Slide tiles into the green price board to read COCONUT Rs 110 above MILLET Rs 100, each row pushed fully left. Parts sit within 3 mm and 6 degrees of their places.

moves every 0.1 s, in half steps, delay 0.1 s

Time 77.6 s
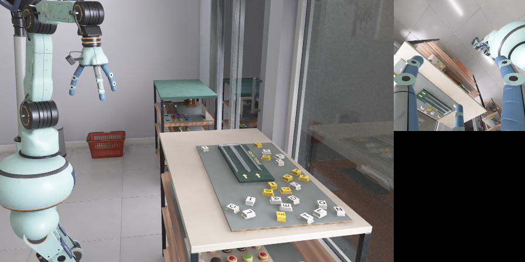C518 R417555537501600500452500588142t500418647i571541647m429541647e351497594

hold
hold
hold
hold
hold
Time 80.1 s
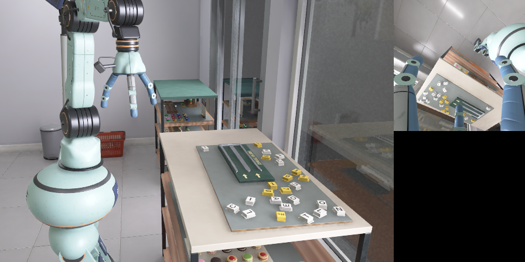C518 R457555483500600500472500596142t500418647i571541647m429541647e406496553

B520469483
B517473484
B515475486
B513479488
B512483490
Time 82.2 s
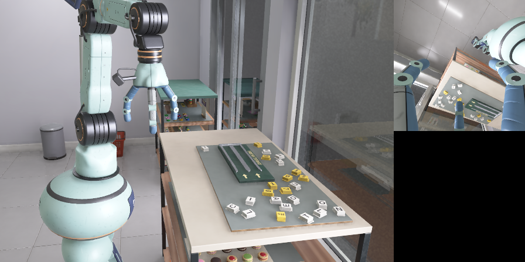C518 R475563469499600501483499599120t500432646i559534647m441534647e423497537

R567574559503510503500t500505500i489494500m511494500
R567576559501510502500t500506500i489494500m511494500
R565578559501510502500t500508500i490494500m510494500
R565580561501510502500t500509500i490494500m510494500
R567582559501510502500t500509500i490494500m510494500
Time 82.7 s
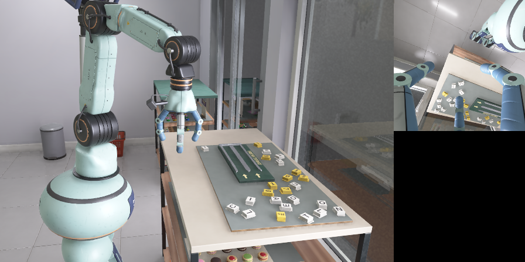C518 R493584486495600503493497600089t500442646i543525647m457525647e431498535

R567586559501510502500t500509500i490494500m510494500
R567590559500512500500t500508500i490494500m510494500
R564590557498514501500t500512500i491495500m509495500
R565592559497514499500t500512500i496497500m504497500
R567596559499514496500t500512500i497498500m503498500
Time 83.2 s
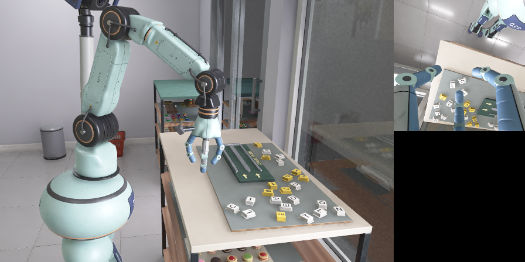C518 R510608502493600502504498600057t500458647i529517647m471517647e448503531

R567600559498516494500t500501500i498499500m502499500
R564596555498516492500t500502499i493496498m507496498
R556586552498514492500t500501500i499499500m501499500
R547574544498512492500t500506499i496498499m504498499
R531548526498508492500t500503501i503502501m497502501
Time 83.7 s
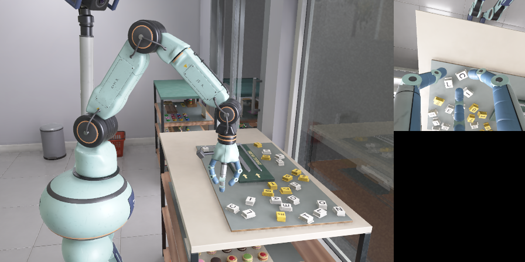C518 R528635519498600500519500598044t500466646i524514646m476514646e467514533

R516524512500506494500t500499500i501501500m499501500
R506508505t500502501i503502501m497502501
Rt500502500
hold
hold
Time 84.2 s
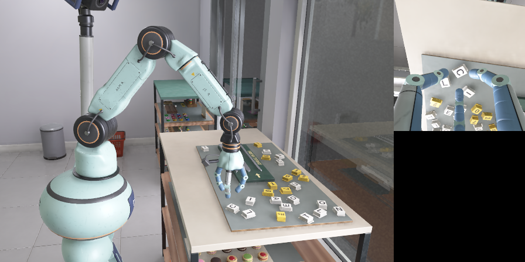C518 R530638521500600500522500598046t500469647i526515647m473515647e469515533

R501514504
R502534508
R507558515
R508572518500498500500
R506562513
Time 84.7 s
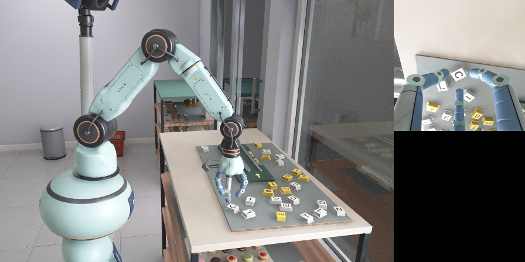C518 R532650524500600500521500598046t500469647i527516647m473516647e476521533

R502542508
R499522504
R498510501m500499500
hold
hold
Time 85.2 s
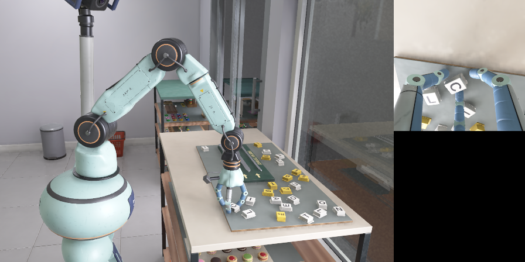C518 R532656525500600500521500598046t500469647i527515647m473516647e479524533

R500504500m501499500
hold
R500506500
hold
Ri499500500m501499500
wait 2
R502502499
R502500499t500505500i496498500m505497500
R502498499t500512500i490494500m510494500
R502496499t500512500i490494500m511493500
Rt500512500i489494500m511493500
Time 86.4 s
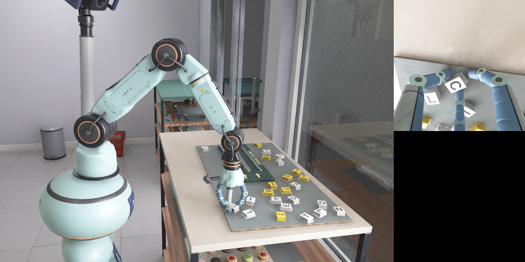C518 R532656525500600500521500598033t500476647i521512647m479513647e479524533

Rt500502499i497498499m503497498
Rt500504497i497498498m506494496
Rt500505496m506493495
hold
R500494500t500505498i499500499
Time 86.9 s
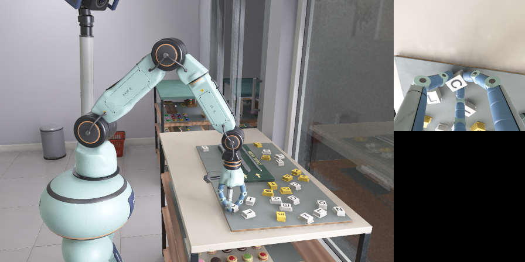C518 R532655525500600500521500598026t500478647i515508646m481513647e479524533

R500488500
R501476502500502500500
R501468504500504500500
R509472516499514503500
R518482532499530504500
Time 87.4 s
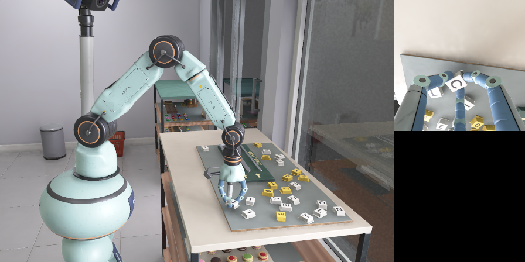C518 R533650525500600500523500597026t500478647i515508645m481513647e476521535

R533490552499550504500m504493497
R542492568499564504500
R547494575499572504500
R548494579499578504500
R549496581497578503500
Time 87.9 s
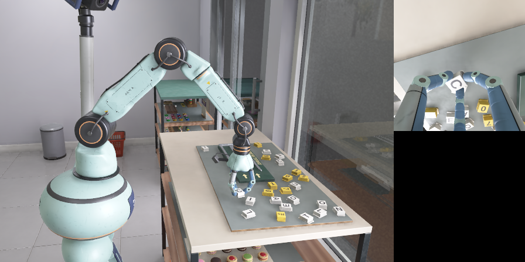C518 R544647544495600500576504565026t500478647i515509645m480513647e482527544

R549496581494580502500
R547496582494582502500
R546498580496580499500
R548500579495582497500
R548500579496582495500
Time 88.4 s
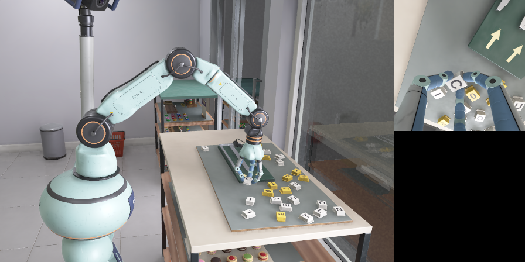C518 R555646565494600499600507502026t500478647i515509645m480513647e489536555

R549500581496584495500
R545500578498582494500
R541502571500574492500
R535502558500562492500
R523502539500544494500
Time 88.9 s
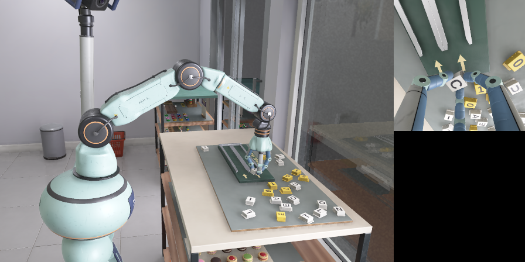C518 R567646586498600499575501434026t500478647i515509645m480513647e493548565

R512500519501524497500
R504498507m504492497
hold
R500502500499500498500
hold
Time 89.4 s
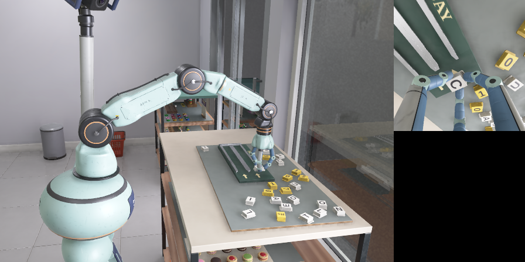C518 R570646590500600500564500423027t500478647i515509645m480512647e494549566

hold
R498504501
R496512501
R496520501500498500500
R496524501
